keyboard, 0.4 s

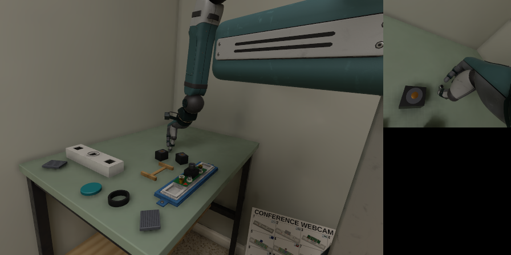R -70 300 780, -15 99 -6, -35 0 94, 12, tips 15 28 124, 16 66 125, 6 43 74. Base. Camera 1133, 2 26 96, 100 -8 0

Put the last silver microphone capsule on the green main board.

> f3 w1
